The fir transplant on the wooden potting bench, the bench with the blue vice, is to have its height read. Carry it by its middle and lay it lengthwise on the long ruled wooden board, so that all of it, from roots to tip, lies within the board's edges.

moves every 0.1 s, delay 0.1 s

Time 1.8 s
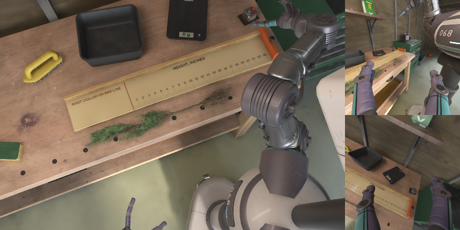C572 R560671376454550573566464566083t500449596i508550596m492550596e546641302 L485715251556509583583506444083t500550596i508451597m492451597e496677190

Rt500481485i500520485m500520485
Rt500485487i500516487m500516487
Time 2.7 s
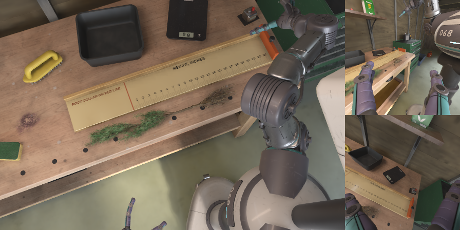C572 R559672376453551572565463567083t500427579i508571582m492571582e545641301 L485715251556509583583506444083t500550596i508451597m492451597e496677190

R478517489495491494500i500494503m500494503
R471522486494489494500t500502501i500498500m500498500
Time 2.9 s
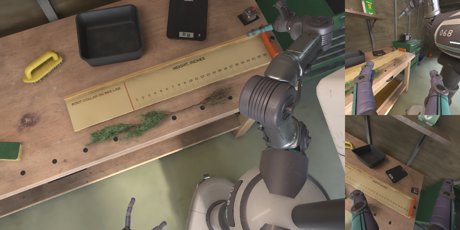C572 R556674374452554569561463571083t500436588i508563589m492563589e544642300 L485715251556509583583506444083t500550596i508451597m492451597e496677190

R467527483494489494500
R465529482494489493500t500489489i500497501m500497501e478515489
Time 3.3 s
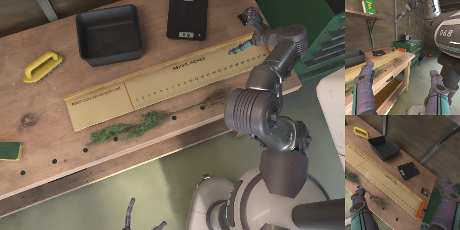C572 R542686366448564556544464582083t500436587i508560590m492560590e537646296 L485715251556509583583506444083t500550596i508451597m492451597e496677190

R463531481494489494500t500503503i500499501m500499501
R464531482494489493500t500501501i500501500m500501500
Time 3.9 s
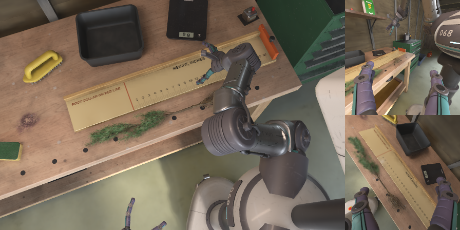C572 R518707354448579533517472594083t500443592i508556593m492556593e529654289 L485715251556509583583506444083t500550596i508451597m492451597e496677190

R465534483494489493500e499499510
R466535484494489494500e497501516
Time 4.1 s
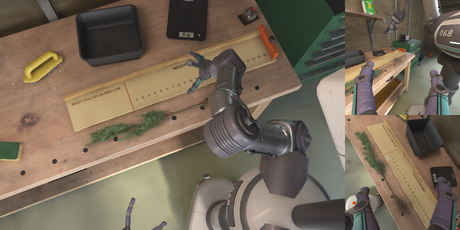C572 R511715349450583525507475597083t500443592i508557593m492557593e529653289 L485715251556509583583506444083t500550596i508451597m492451597e496677190

R467536484494489494500e496504521
R468537484494489493500e494507526
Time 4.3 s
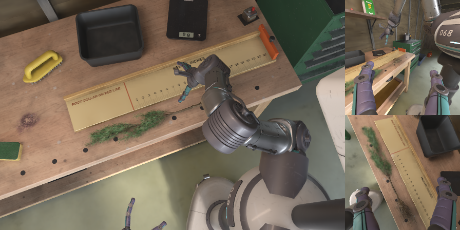C572 R503723346452586517498479598083t500443592i508557593m492557593e528654293 L485715251556509583583506444083t500550596i508451597m492451597e496677190

R469537485494489493500e489514524
R472536487494489494500
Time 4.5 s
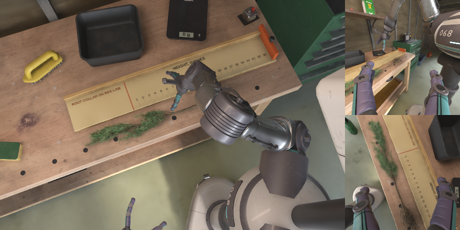C572 R496731342456589510489484598083t500443592i508557593m492557593e527655298 L485715251556509583583506444083t500550596i508451597m492451597e496677190

R476535490494489494500
R481531492494489494500
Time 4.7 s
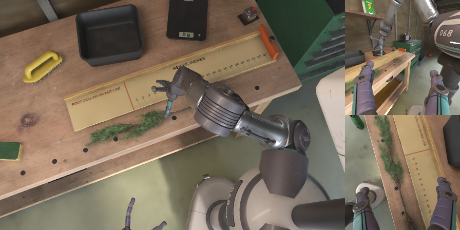C572 R490739339460591502480489597083t500442592i508557593m492557593e523660302 L485715251556509583583506444083t500550596i508451597m492451597e496677190

R486526494495490494500
R492518497496493496500
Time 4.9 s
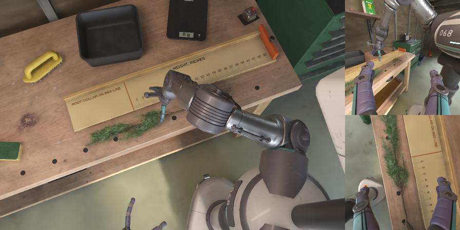C572 R486746336464593495472494596083t500442592i508557593m492557593e520666305 L485715251556509583583506444083t500550596i508451597m492451597e496677190

R496511498498496497500
R498505499499498499500
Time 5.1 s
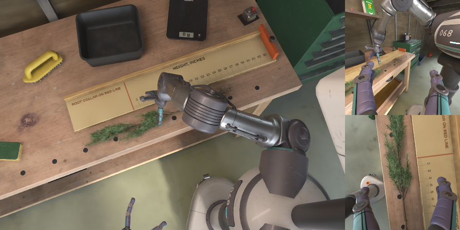C572 R484750336468594491467498594083t500442592i508557593m492557593e518671306 L485715251556509583583506444083t500550596i508451597m492451597e496677190

R499502500499499500500
hold
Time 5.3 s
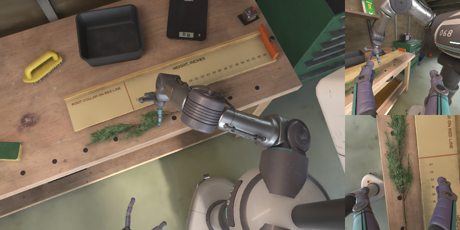C572 R483752335469595489464500593083t500442592i508557593m492557593e517672307 L485715251556509583583506444083t500550596i508451597m492451597e496677190

hold
hold
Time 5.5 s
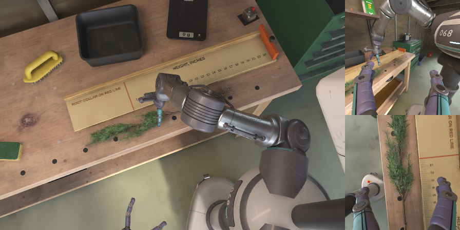C572 R483752335470594488464500593083t500442592i508557593m492557593e517672307 L485715251556509583583506444083t500550596i508451597m492451597e496677190

R499507499
R497516497
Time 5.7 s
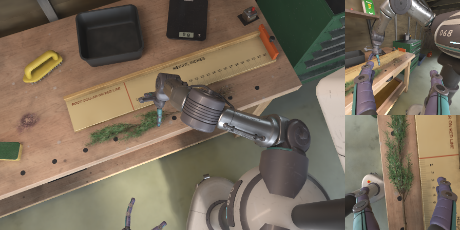C572 R483752335470594488464500593083t500442592i508557593m492557593e517672307 L485715251556509583583506444083t500550596i508451597m492451597e496677190

R495521496
R494523497e494520500
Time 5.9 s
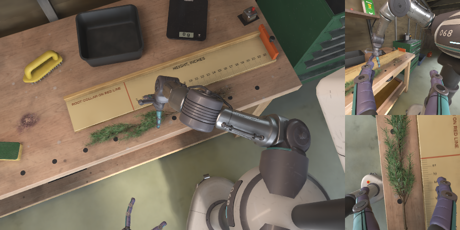C572 R482757335470595488464500593083t500442592i508557593m492557593e516675308 L485715251556509583583506444083t500550596i508451597m492451597e496677190

R496519497
R497512498
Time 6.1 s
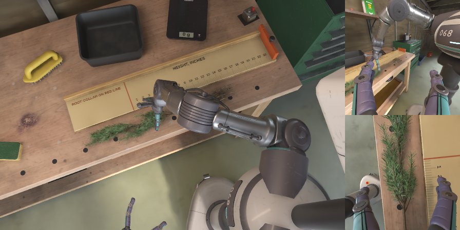C572 R481762334470595488464500593083t500442592i508557593m492557593e515679308 L485715251556509583583506444083t500550596i508451597m492451597e496677190

R499506499
hold
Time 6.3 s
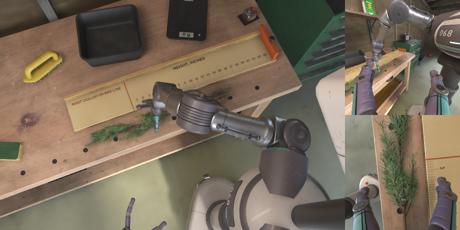C572 R480764334470595488464500593083t500442592i508557593m492557593e514682308 L485715251556509583583506444083t500550596i508451597m492451597e496677190

hold
R500499500t500504502i500496502m500496502
Rt500507504i500493504m500493504
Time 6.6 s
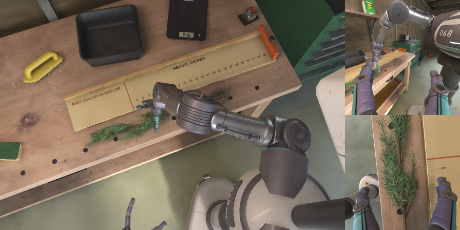C572 R480764333470595488464500593083t500443592i508557593m492557593e514682308 L485715251556509583583506444083t500550596i508451597m492451597e496677190

hold
Ri500494502m500494502
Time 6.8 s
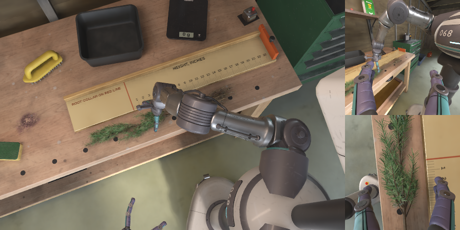C572 R480764334470594488464500593083t500447594i508553595m492553595e514682308 L485715251556509583583506444083t500550596i508451597m492451597e496677190

Rt500503501i500494501m500494501
Rt500503501
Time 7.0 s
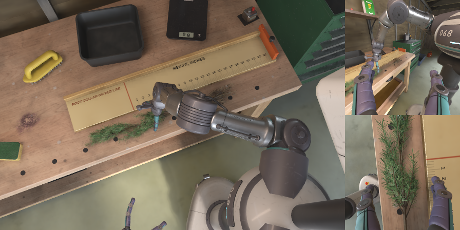C572 R480764333469594488464500593083t500449595i508549597m492549597e514682308 L485715251556509583583506444083t500550596i508451597m492451597e496677190

Rt500503500i500495500m500495500
Rt500503500i500495500m500495500
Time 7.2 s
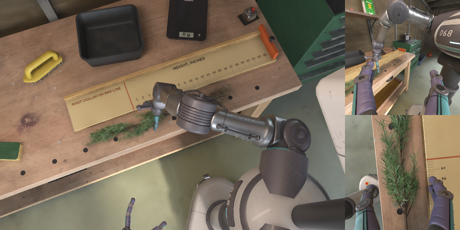C572 R480764333469594488464500593083t500451596i508546597m492546597e514682308 L485715251556509583583506444083t500550596i508451597m492451597e496677190

Rt500505500i500495500m500495500
Ri500495500m500501500
Rt500503501i500498500m500498500
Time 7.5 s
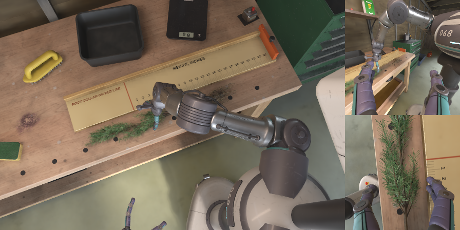C572 R480764334469594488464500593078t500453596i508542597m492543597e514682308 L485715251556509583583506444083t500550596i508451597m492451597e496677190

Rt500507502i500495501m500493501
Rt500512503i500490502m500490502
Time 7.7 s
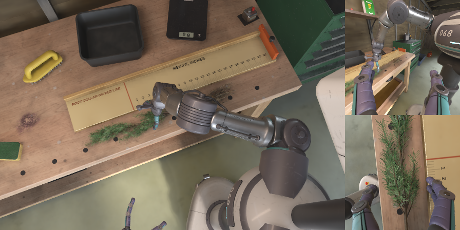C572 R480764334470594488464500593077t500454596i508542596m492542596e514682308 L485715251556509583583506444083t500550596i508451597m492451597e496677190

Rt500513503i500489502m500490502
Rt500514502i500488501m500489501
Rt500513502
Ri500487501m500488501
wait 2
R500497500
R500493500
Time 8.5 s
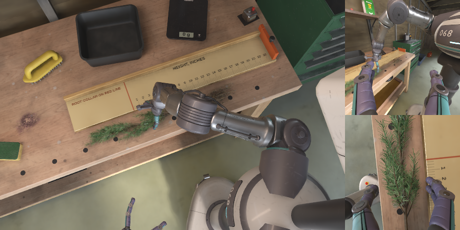C572 R480764334470594488464500593076t500455596i508541596m492542596e514682308 L485715251556509583583506444083t500550596i508451597m492451597e496677190

R500487501
R501483501
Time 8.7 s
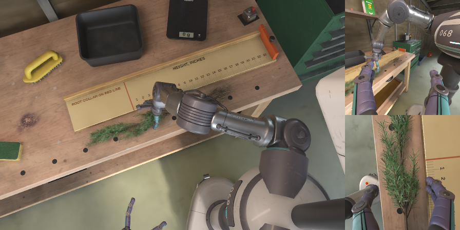C572 R480763334470595488464500593076t500455596i508541596m492542596e514681308 L485715251556509583583506444083t500550596i508451597m492451597e496677190

R502481503
R501480505
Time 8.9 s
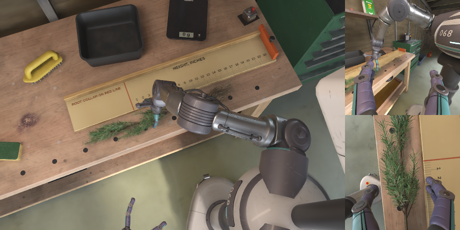C572 R480760334470595488464500593076t500455596i508541596m492542596e515678307 L485715251556509583583506444083t500550596i508451597m492451597e496677190

R501484506
R502488505
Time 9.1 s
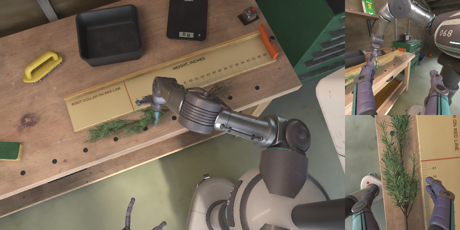C572 R480755335469594488464500593076t500455596i508541596m492542596e516676307 L485715251556509583583506444083t500550596i508451597m492451597e496677190

R502493504
hold
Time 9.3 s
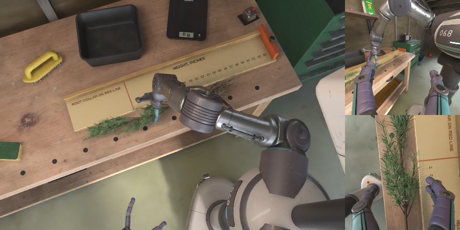C572 R481753336470595488464500593076t500455596i508541596m492542596e516674307 L485715251556509583583506444083t500550596i508451597m492451597e496677190

hold
hold
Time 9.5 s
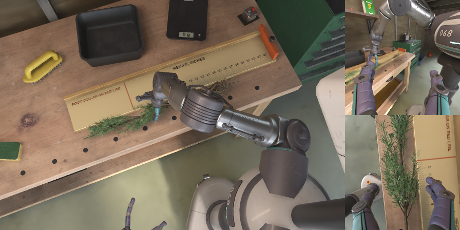C572 R481752337470595488464500593076t500455596i508541596m492542596e517674307 L485715251556509583583506444083t500550596i508451597m492451597e496677190

R502499508
R504498519
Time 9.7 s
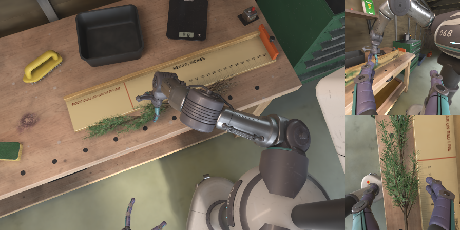C572 R481752337470595488464500593076t500455596i508541596m492542596e517674307 L485715251556509583583506444083t500550596i508451597m492451597e496677190

R508497533
R510497543e505511527
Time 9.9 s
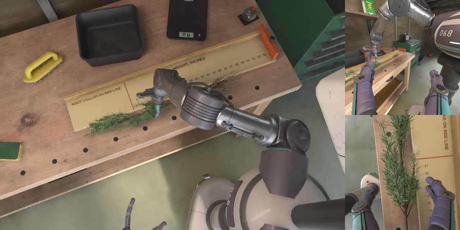C572 R482752340470594488464500593076t500455596i508541596m492542596e517674310 L485715251556509583583506444083t500550596i508451597m492451597e496677190

R511500547500499501500e507516531
R511504546
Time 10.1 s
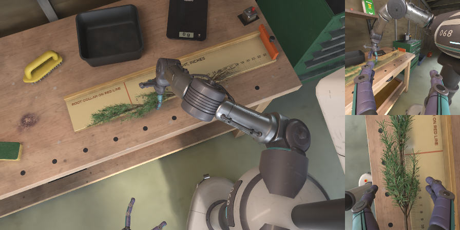C572 R483751350469594488464500593076t500455596i508541596m492542596e518677316 L485715251556509583583506444083t500550596i508451597m492451597e496677190

R510511538
R507518528
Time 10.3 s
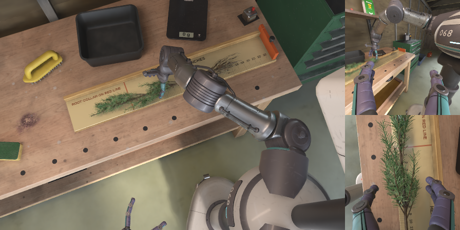C572 R486752360469594487463500593076t500455596i508541596m492542596e520681324 L485715251556509583583506444083t500550596i508451597m492451597e496677190

R504517515
R502513506
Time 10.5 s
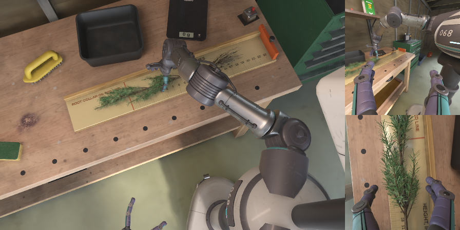C572 R487756366469594488463500593076t500455596i508541596m492542596e522687329 L485715251556509583583506444083t500550596i508451597m492451597e496677190

R500507501
hold
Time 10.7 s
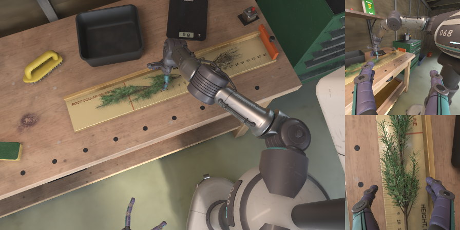C572 R488759368469594488463500593076t500455596i508541596m492542596e522690331 L485715251556509583583506444083t500550596i508451597m492451597e496677190

hold
Rt500510502i500491501m500492501
Rt500503501i500497501m500497501
Rt500499500i500501500m500501500
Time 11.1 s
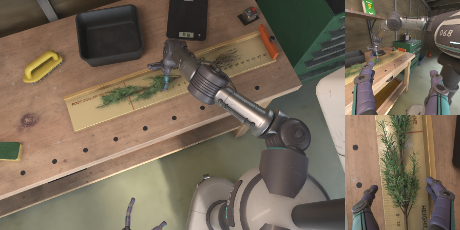C572 R487760368469594488463500593078t500454596i508543596m492543596e523690331 L485715251556509583583506444083t500550596i508451597m492451597e496677190

hold
Rt500499500
Ri500501500m500501500
Rt500497500i500503500m500503500
Rt500494499i500507500m500507500
Rt500492497i500509498m500509498
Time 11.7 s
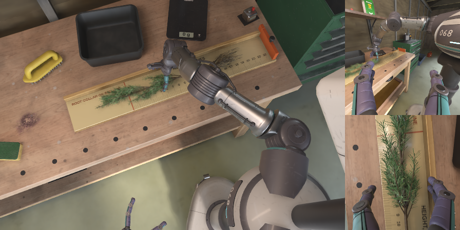C572 R487760368469594488463500593083t500451595i508545596m492546596e523690331 L485715251556509583583506444083t500550596i508451597m492451597e496677190

Rt500493496i500509496m500509496
Rt500496498i500506497m500505497
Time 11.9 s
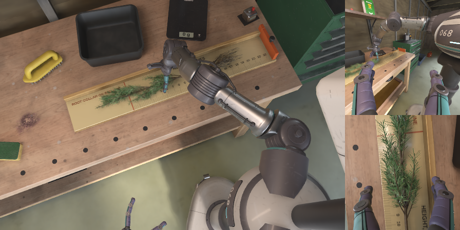C572 R487760368469594488463500593083t500447594i508550596m492551596e523690331 L485715251556509583583506444083t500550596i508451597m492451597e496677190

hold
hold
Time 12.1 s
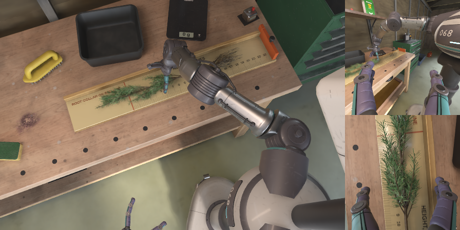C572 R487760368469594488463500593083t500443592i508554594m492555593e523690331 L485715251556509583583506444083t500550596i508451597m492451597e496677190

hold
Rt500501500
hold
R501499500
R501493500
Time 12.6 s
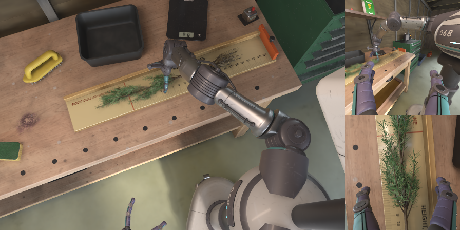C572 R487760368469594488463500593083t500444592i508556593m492556593e523690331 L485715251556509583583506444083t500550596i508451597m492451597e496677190

R501484499
R505473495
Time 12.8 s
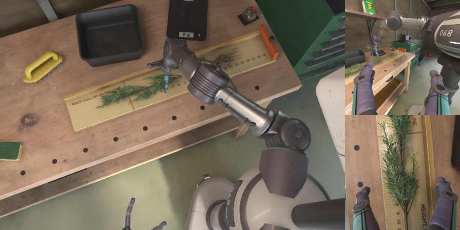C572 R488758368469594488463500593083t500444592i508556593m492556593e523689331 L485715251556509583583506444083t500550596i508451597m492451597e496677190

R510464491
R515462486e501461481
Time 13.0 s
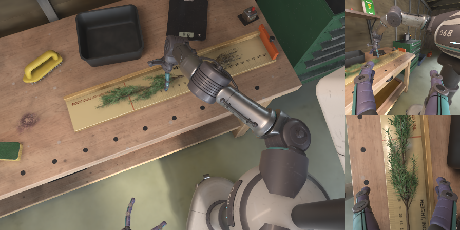C572 R489751367469594488463500593083t500444592i508556593m492556593e522684329 L485715251556509583583506444083t500550596i508451597m492451597e496677190

R519464483
R519472484
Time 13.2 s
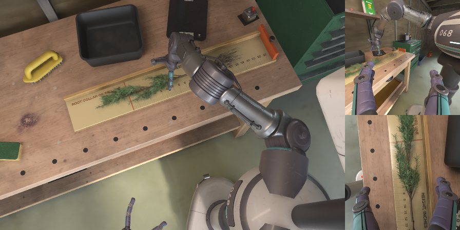C572 R492745364469594488463500593083t500444592i508556593m492556593e523675326 L485715251556509583583506444083t500550596i508451597m492451597e496677190

R515482487
R508491492
